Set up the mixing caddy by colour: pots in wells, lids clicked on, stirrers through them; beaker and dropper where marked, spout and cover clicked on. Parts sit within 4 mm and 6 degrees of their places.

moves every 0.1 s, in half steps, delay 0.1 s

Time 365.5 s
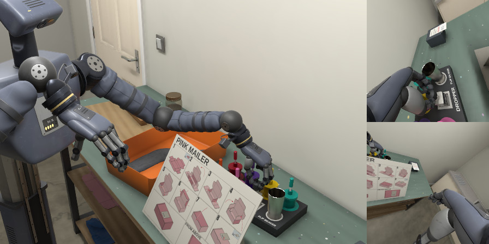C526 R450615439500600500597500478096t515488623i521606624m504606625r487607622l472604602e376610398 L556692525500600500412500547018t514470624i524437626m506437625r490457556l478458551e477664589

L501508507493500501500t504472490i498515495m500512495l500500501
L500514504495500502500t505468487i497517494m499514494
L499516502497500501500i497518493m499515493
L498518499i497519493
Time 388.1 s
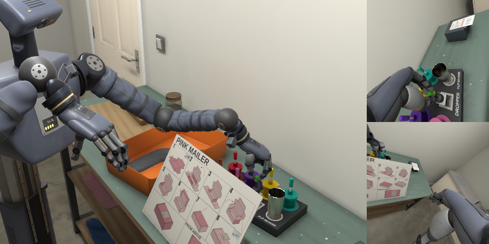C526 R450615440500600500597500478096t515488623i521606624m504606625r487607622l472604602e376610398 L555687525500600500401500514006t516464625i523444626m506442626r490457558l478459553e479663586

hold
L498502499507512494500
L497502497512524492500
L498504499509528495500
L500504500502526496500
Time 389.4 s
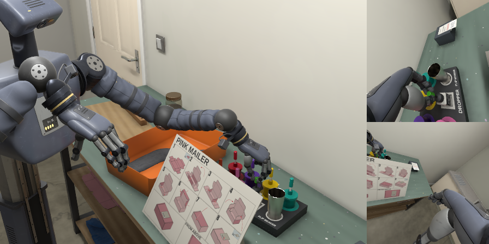C526 R450615439500600500597500478096t515488623i521606624m504606625r487607622l472604602e376610398 L555688525505600505406503535006t516464625i523444626m506442626r490457558l478459553e478663589

L499510502
L500512500
L500512500
L500512500
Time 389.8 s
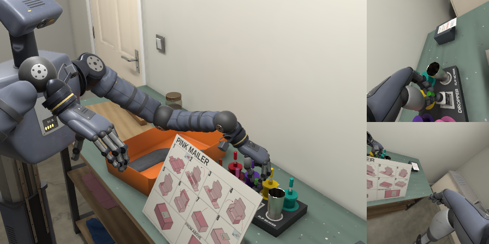C526 R450615439500600500597500478096t515488623i521606624m504606625r487607622l472604602e376610398 L555690525505600505406503535006t516464625i523444626m506442626r490457558l478459553e478663590

L500508500
L500504500
hold
hold
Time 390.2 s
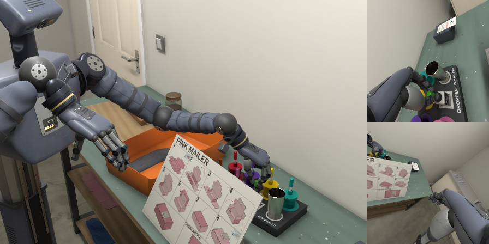C526 R450615439500600500597500478096t515488623i521606624m504606625r487607622l472604602e376610398 L555691525505600505406503535006t516464625i523444626m506442626r490457558l478459553e477664590

Lt500496499i500502499m500502499
L499498502t500501500i500501500m500501500
Lt500502500i500498500m500498500
Lt500503500i500497500m500497500
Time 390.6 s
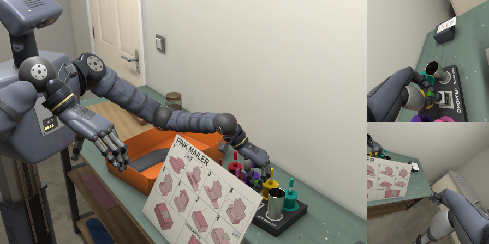C526 R450615439500600500597500478096t515488623i521606624m504606625r487607622l472604602e376610398 L555691526505600505406503535007t516465625i524444626m506442626r490457558l478459553e477664590

Lt500503500i500495500m500496500
Lt500504500i500494500m500495500r500500502l500500501
Li500496500m500498500l500501504
Lt500501500r500503504l500501503
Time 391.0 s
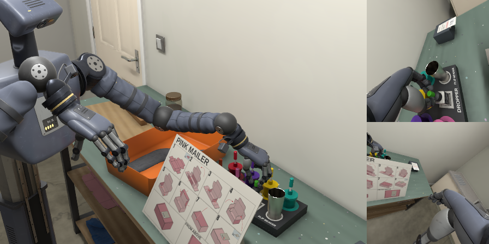C526 R450615439500600500597500478096t515488623i521606624m504606625r487607622l472604602e376610398 L555691526505600505406503535016t515469625i524438626m506437626r490458559l478459553e477664590

Lr500502504l501503504
Lr500500503l501501503
Lr500499503l501501503
L500498500r500500502
Lt500500499r500500502
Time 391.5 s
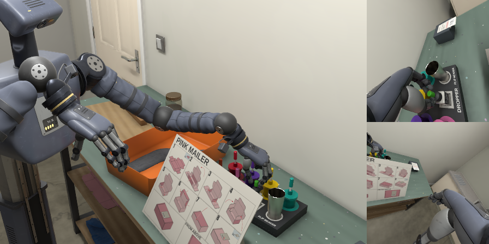C526 R450615439500600500597500478096t515488623i521606624m504606625r487607622l472604602e376610398 L555691526505600505406503535017t515469625i524437626m506437626r490459564l479461559e477664590

L500496500r500501501
L501492498r500501501
L501486498
L501484498r500500501
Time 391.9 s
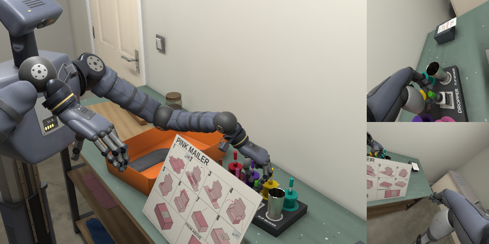C526 R450615439500600500597500478096t515488623i521606624m504606625r487607622l472604602e376610398 L555690525505600505406503535017t515469624i524437626m506437626r490460565l479461559e478663590

L501484498
L501488498
hold
hold
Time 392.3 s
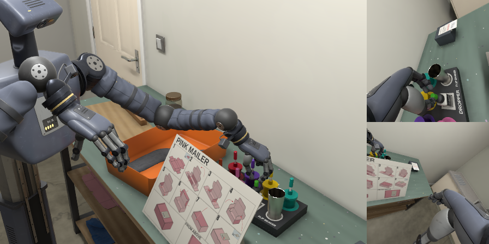C526 R450615439500600500597500478096t515488623i521606624m504606625r487607622l472604602e376610398 L556687525505600505406503535017t515469624i524437626m506437626r490460566l479461559e479662589

Lt500497500i500505499m500505499
Lt500496500i500506499m500506499
Li500506500m500506500
Lt500496500i500504500m500505500
Lt499496500i500504500m500505500
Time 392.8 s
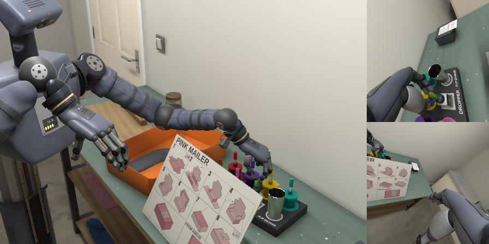C526 R450615439500600500597500478096t515488623i521606624m504606625r487607622l472604602e376610398 L556687525505600505406503535008t516466624i524442625m506443625r490460566l479461559e479662589

Li500505500m500505500
Lt500496500i500504500m500504500
Lt500496500i500504500
L500500500t500496500
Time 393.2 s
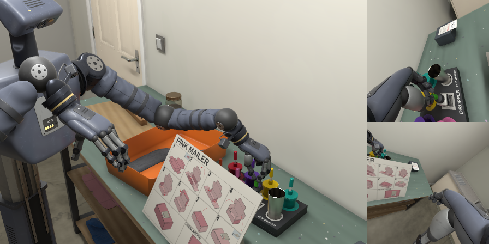C526 R450615439500600500597500478096t515488623i521606624m504606625r487607622l472604602e376610398 L556687525505600505406503535000t515462624i524447626m506448625r490460566l479461559e479662589

Lt500496500
Lt500496499i499502499m500503499r500500499
Lt501493497i499504498m499504498r500500497l500500498
Lt500496498i499503499m499503498l501500497
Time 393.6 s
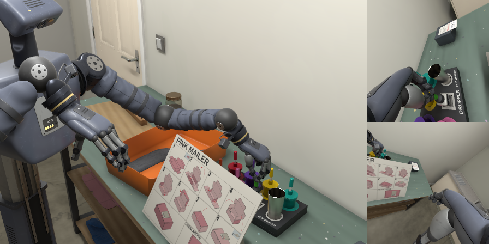C526 R450615439500600500597500478096t515488623i521606624m504606625r487607622l472604602e376610398 L556687525505600505406503535000t515459624i524449625m507449625r490460566l479461559e479662589

L500500500m500502499r500500497
L500502500r500500497l501499498
L500504500r500499498
L500508500r500499498l500499499
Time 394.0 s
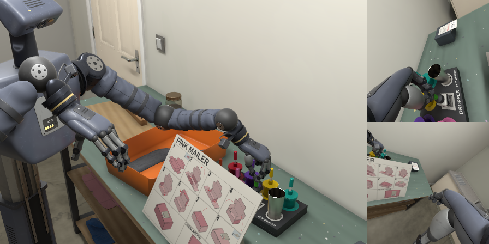C526 R450615439500600500597500478096t515488623i521606624m504606625r487607622l472604602e376610398 L556687525505600505406503535000t515459624i523450625m507450625r490460562l479460556e479662589

L500510500
L500512500
L499516502
L499522502t501493498i499503499m499502499l500500499
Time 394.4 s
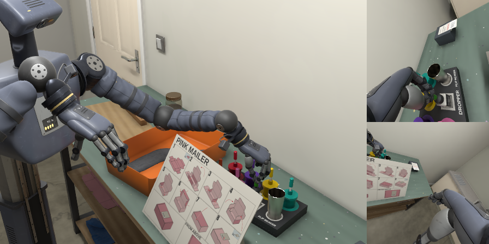C526 R450615439500600500597500478096t515488623i521606624m504606625r487607622l472604602e376610398 L556689525505600504406504535000t515459624i523450625m507451624r490459561l479460555e478663589

L499528502m499504499r500499498l500500498
L499536502
L499542502r500499498l500499498
L499544502r500499498
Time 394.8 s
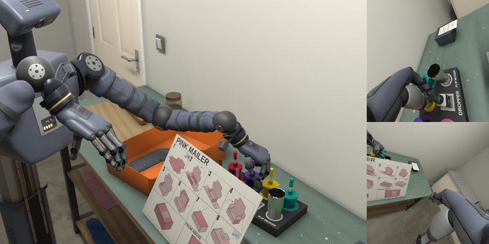C526 R449615440501600500597499478096t515488623i521606624m504606625r487607622l472604602e376610398 L556689525507600504406505535000t514460624i523451625m506452624r490458559l478460553e478663589

L501540503
L501526503
L503510503
L503498503m500500501
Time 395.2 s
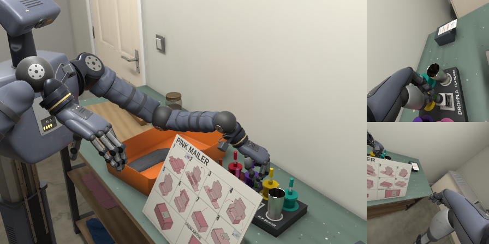C526 R449615440501600500597499478096t515488623i521606624m504606625r487607622l472604602e376610398 L555689525506600504406504535000t515459624i523451625m506453623r490457558l478459552e478663589

L501488503
L499488502
hold
L498496499
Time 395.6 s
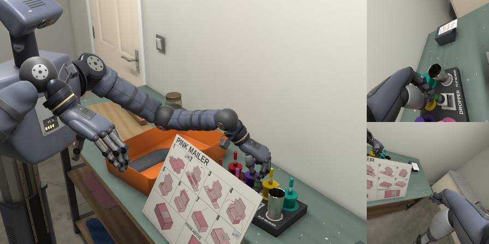C526 R450615439500600500597500478096t515488623i521606624m504606625r487607622l472604602e376610398 L556687525505600505406503535000t515459624i523451625m506452625r490457558l478459552e479663589

hold
hold
hold
L500502500
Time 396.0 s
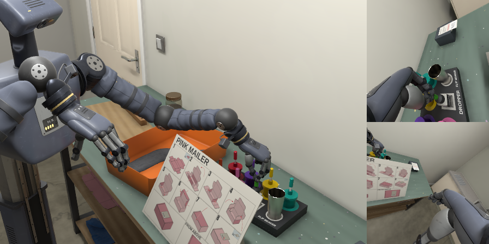C526 R450615439500600500597500478096t515488623i521606624m504606625r487607622l472604602e376610398 L556687525505600505406503535000t515459624i523451625m506452625r490457558l478459552e479662589

L497504501t500496499i500501500m500500499r500500501
L497508501r500501501l501501501
L500510500i500502499r500501502l501501502
L502514501m500501500
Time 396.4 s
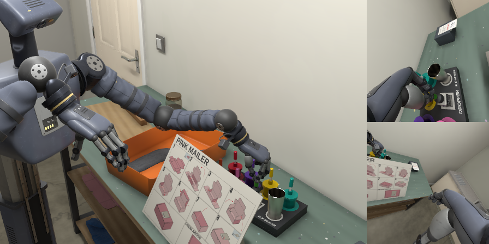C526 R450615439500600500597500478096t515488623i521606624m504606625r487607622l472604602e376610398 L556688525505600505406503535000t515459624i524450626m506451624r490458558l479459553e478663589

L500516500
L500520500t501493498i499503499m500502500
L500528500r499500499l500499499
L500536500
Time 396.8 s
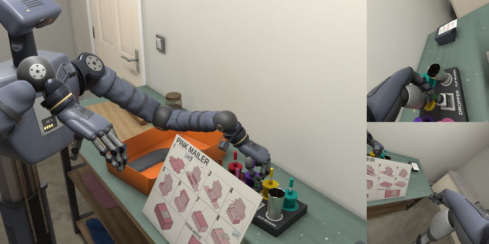C526 R449615440501600500597500478096t515488623i521606624m504606625r487607622l472604602e376610398 L556689525506600504406504535000t515459624i524450625m506452624r490458560l479460554e478663589

L499544502r500499498
L499544502
hold
hold
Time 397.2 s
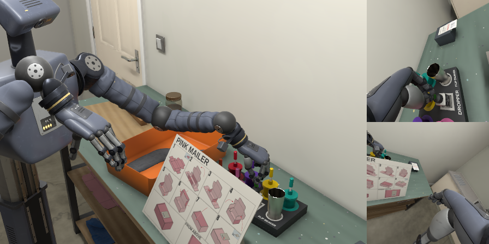C526 R449614440501600500597499478096t515488623i521606624m504606625r487607622l472604602e376610398 L555689525507600504406505535000t515459624i524451625m506453623r490458558l478459553e478664589

L502548501
L501554503
L501556503m500502501l500500499
L503552503
L504536502
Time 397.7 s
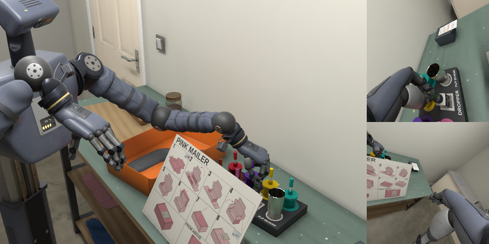C526 R448614440501600500597499478096t515488623i521606624m504606625r487607622l472604602e376610398 L555689525508600504406506535000t515459624i524451625m506453623r490458558l478459553e478664589

L504516502e504496506
L502500501m500500501
L501486503
L499486502
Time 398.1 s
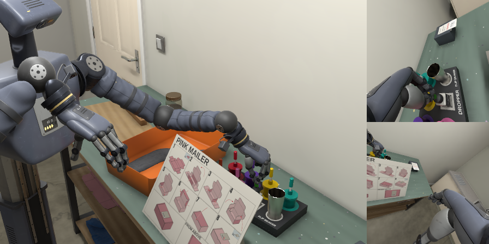C526 R450615439500600500597500478096t515488623i521606624m504606625r487607622l472604602e376610398 L556689525505600505406503535000t515459624i524451625m506453624r490458558l478459552e479663589

L497490501t500494498m500501499
Ll501500501
Lr500500501
Lt500494498
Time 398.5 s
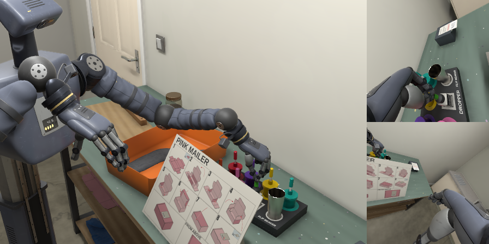C526 R450615439500600500597500478096t515488623i521606624m504606625r487607622l472604602e376610398 L556687525505600505406503535000t515459624i524450625m506452624r490458558l478459552e479662589

Lr499500500
Ll500500499
L498500499t500496499i500501499m501500500
Lr500501501l500501501
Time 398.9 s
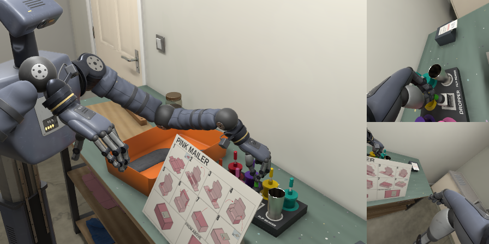C526 R450615439500600500597500478096t515488623i521606624m504606625r487607622l472604602e376610398 L556687525505600505406503535000t515459624i524450625m506451624r490458558l479459553e479662589

hold
L500496500m499501500r500501502
L500472500r500500501l501500501
L499444502499502502500r500500501
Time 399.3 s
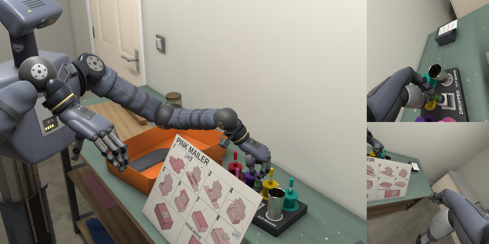C526 R450615439500600500597500478096t515488623i521606624m504606625r487607622l472604602e376610398 L556686525505600505406503535000t516458624i524449625m506451625r490459560l478460554e479662589

L497418507497504503500m500501499
L496402515497504503500
L489400530497504503500
L484410543496504505500t500497499
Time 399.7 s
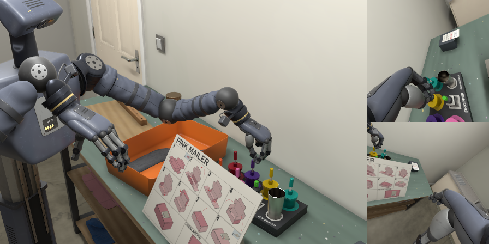C526 R450615439500600500597500478096t515488623i521606624m504606625r487607622l472604602e376610398 L555668527503600502407502537000t516458624i524449625m506451625r490459560l479460554e483656590

L478434551498504506500t500506500i500494501m501492501r500500502l500500502
L476458555498502504500t499519501i501481502m501480502r500502503l500501504
L480480546499502502500t500523501i501471501m501476501r500502504
L486492533499502502500t500522500i500481500m500477500r500501503l501501503
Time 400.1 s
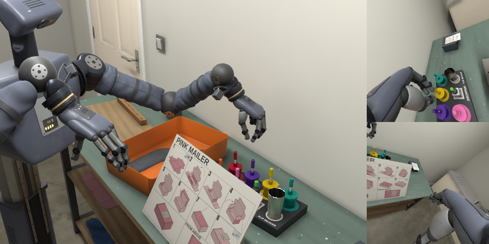C526 R450615440500600500597500478096t515488623i521606624m504606625r487607622l472604602e376610398 L550655538501600500408501539014t515468625i525439627m507438626r490460563l478460557e484652597

L493498517t500513499i499487498r500500502l500500502
hold
Lr500500501
hold
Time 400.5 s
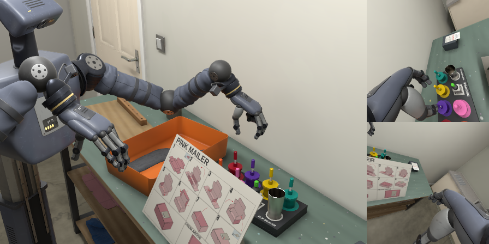C526 R450615439500600500597500478096t515488623i521606624m504606625r487607622l472604602e376610398 L549654541500600500408500540049t515485624i524421625m507421625r490460565l478461560e483652601

Ll501500500
hold
hold
hold
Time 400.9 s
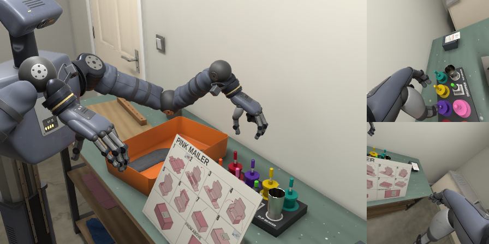C526 R450615440500600500597500478096t515488623i521606624m504606625r487607622l472604602e376610398 L549654541500600500408500540050t515486624i524420625m507420625r490460566l479461560e483652601

hold
hold
hold
hold
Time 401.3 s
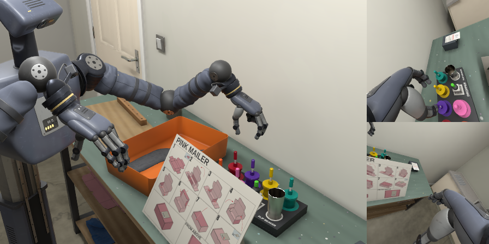C526 R450615439500600500597500478096t515488623i521606624m504606625r487607622l472604602e376610398 L549654541500600500408500540050t515486624i524420625m507420625r490460566l479461560e483652601

done
